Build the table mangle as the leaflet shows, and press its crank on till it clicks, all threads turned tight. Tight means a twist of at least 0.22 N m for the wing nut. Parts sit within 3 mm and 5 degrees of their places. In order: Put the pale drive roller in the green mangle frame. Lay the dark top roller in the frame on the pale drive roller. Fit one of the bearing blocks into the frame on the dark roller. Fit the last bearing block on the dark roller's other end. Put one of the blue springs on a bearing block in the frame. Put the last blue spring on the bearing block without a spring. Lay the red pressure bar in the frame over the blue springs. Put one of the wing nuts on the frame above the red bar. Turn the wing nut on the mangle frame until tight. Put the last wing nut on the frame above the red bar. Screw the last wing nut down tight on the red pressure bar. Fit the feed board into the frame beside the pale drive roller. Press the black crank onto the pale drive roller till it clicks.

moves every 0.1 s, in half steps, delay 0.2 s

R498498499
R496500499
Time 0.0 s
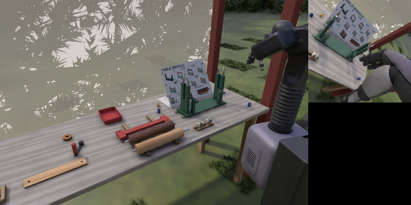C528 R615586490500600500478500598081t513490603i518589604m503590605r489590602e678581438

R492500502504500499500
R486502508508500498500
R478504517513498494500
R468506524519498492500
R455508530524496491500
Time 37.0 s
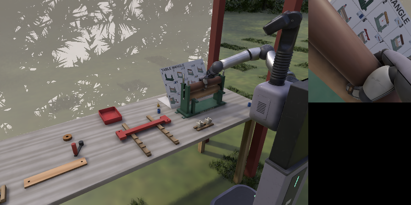C528 R578657585498600498449500586020t512520602i516556603m503548603r489553600e664591566

R501498496t502519495i500491498m500495498r501497499
Rt501500500i500499500m500499500r500499500
Rt500499500i500501500m500502500r500501500
Rt500499500i500503500m500503500r500503500
Rt500499500i500503500m500504501r500504500
Rt500494501i500508501m500513501r500509501
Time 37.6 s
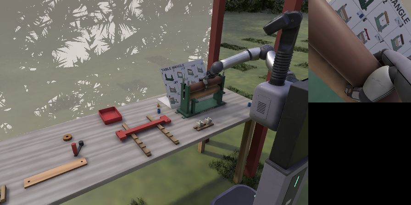C528 R578657585498600498449500586026t511515602i516558603m503549603r489554600e664591566

Rt501484502i501519502m500525501r500518501
Rt502477501i501526501m501527500r500527500
Rt501485500i501516500m500522499r501519500
R499500498t500497500i501503500m500508500r501508500
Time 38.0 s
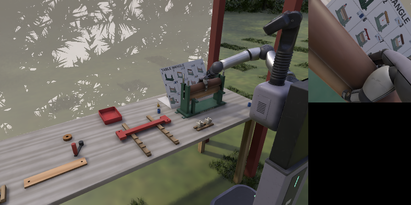C528 R578657585498600498449500586065t512500605i517579606m503575605r489575602e664591566

R500488500r501499500
R499466498m500498501e508494498
R499436498t500502500i500499500r500499500
R499414496501498502500m500499500
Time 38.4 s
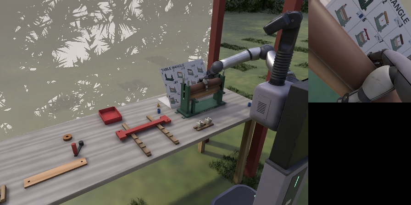C528 R578656585498600498449501586074t512496604i518582606m503583605r490583602e664591566

R498412488500492500500
R497426476500484500500
R496448457502474499500
R496466437502464499500e520494498
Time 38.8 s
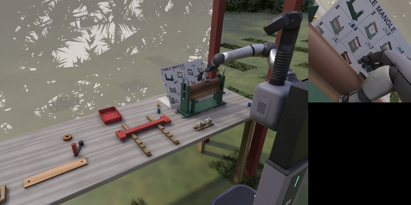C528 R578643584498600498447500585072t512497604i518581606m503582605r490582602e666587564

R494484418502454499500
R492502404500444500500
R488518399502436499500
R488528403502432499500
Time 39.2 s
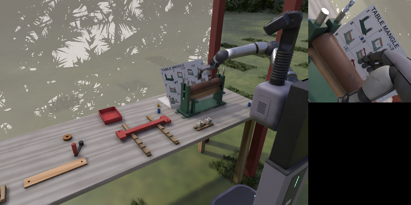C528 R577637571498600499426500567072t512497604i518581606m503582605r490582602e670585563

R489534407502430499500e500528515
R489540414500430500500e495536518
R490544417500430500500e487538519
R488548420500430500500e480536518
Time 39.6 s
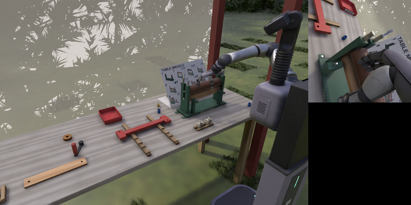C528 R575642556499600500407499536072t512497604i518581606m503582605r490582602e670587564

R488550418500430500500e472540517
R486556419502430499500e463544515
R485564417502432499500e454548514
R484570413500434500500e443552511
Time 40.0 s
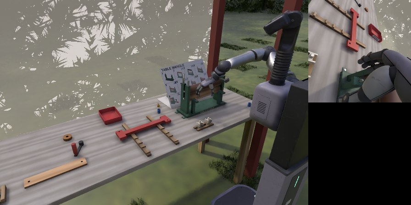C528 R573651542499600499400499494072t512497604i518581606m503582605r490582602e667594567

R485570417500442500500e442552507
R487562429500454500500
R491546450500470500500
R496524472
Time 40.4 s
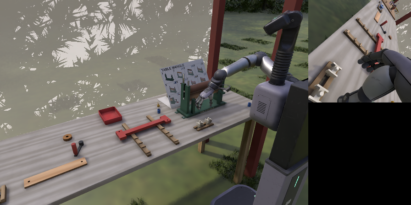C528 R571663527500600500410500457072t512497604i518581606m503582605r490582602e658603569

hold
hold
R499500498
hold
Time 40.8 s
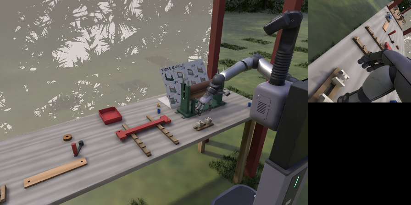C528 R570667523500600500414500448072t512497604i518581606m503582605r490582602e653606569

R494508495t500506500i500496500m500495500r500494500
R484524488
R476542484t500505500i500496500m500495500r500494500
R472556483502502499500t500503500i500496500m500496500
R477562486t501511500i500495500e462530493
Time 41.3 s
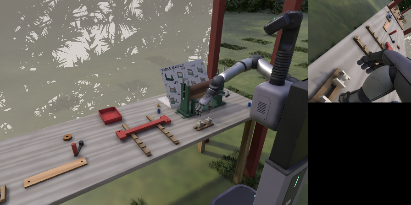C528 R568670522500600500414500449063t512502604i518578606m504578605r490577602e652607569

R486562489t500501500i500498500
R494554493500500500500
R499542498
R499528498
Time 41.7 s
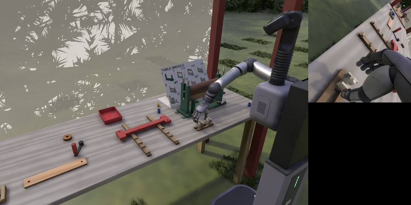C528 R565681520500600500414501449054t513508605i518574606m504574605r490575602e645611567

R499514498
hold
hold
hold
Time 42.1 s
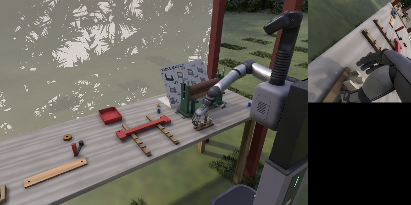C528 R565685519500600500414500449057t512505604i518574606m504574605r490575602e643614567

hold
hold
R501500502
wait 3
R499500498t500504500i500497500m500496500r500495500
Rt500512500i500489500m500488500r500488500
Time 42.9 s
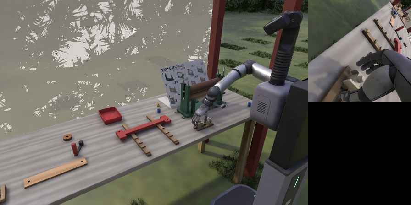C528 R565686520500600500414500449057t512505604i518574606m504574605r490575602e644614567

Rt500512500i500489500m500488500r500488500
Rt500511500i500489500m500488500r500488500
Rt500510500i500487500m500488500r500488500
Rt500510500i500494500m500495500r500495500
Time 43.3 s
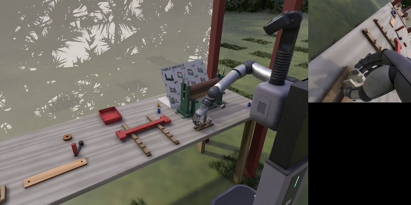C528 R565686520500600500414500449036t512515605i518564606m504563605r490564602e644614567

Rt500498500i500496500m500500499r500495500
Rt501509498i500494498m500498499r500499500
Rt501519494i500489496m500494498r500498499
Rt502527491i499486495m500492498r500497499
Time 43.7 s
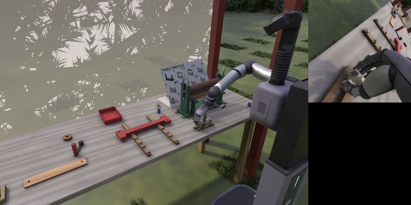C528 R565686520500600500414500449028t513517605i518558606m504558605r490556602e644614567

R499496498
R499482498t502526491i499484495m500492497
R500462500
R495436504e511476501
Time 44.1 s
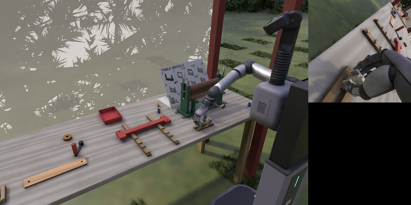C528 R565685520500600500414500449024t513520604i517557605m503557605r489556602e644614567

R486414510e513470500
R471394523e510466497
R457382536e500468494
R445376548t500525491e491474490
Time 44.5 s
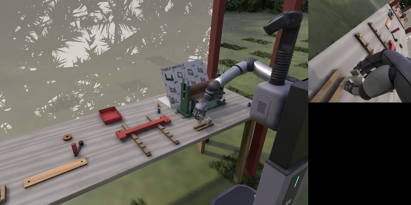C528 R563674521500600501414501449024t514520604i517557605m503556605r489556602e645610567

R441376555e477480486
R439380562
R441384568
R443386576
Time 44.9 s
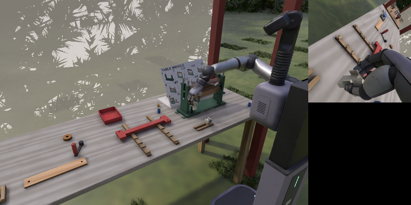C528 R554653530501600500414501449024t513520604i517557605m503557605r489555602e644606566

R447390581
R455396587
R466406589
R484422584
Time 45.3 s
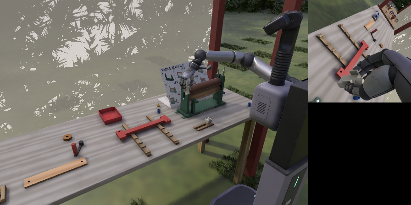C528 R543631546501600500414501449024t513520604i517557605m503557605r489555602e634600559

R502442577
R517464564
R528482552
R528504538t499525491e521512521
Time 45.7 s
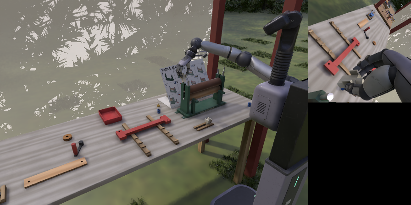C528 R542620559500600500414500449024t513520604i517557605m503557605r489555602e628597553

R523520522
R514536511
R507542502
R504534499
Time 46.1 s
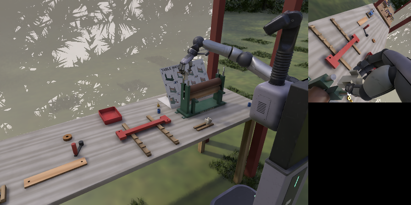C528 R546621565500600500414500449024t512520604i517557605m503557605r489555602e631599556

R501518498
hold
hold
hold
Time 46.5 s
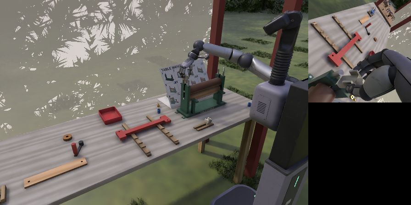C528 R546627565500600500414500449024t511520604i517557605m503557605r489555602e633601559

hold
hold
Rt503525492i500485496m501490497
R501496496
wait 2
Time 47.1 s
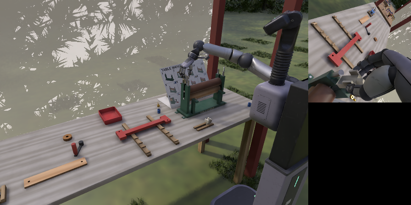C528 R546627565500600500414500449024t511520604i517557606m503557606r489555602e633601559

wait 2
R499500498501500502500
R501500498503500503500
R501500496
R501500496506500505500
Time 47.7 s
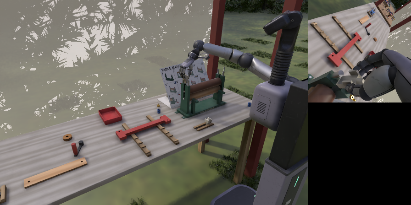C528 R546626565500600500414500449024t511520604i518557606m504557606r489554602e634601559

R501500496506500505500
R501500496506500505500
R503500497505500503500
R501500498505500503500
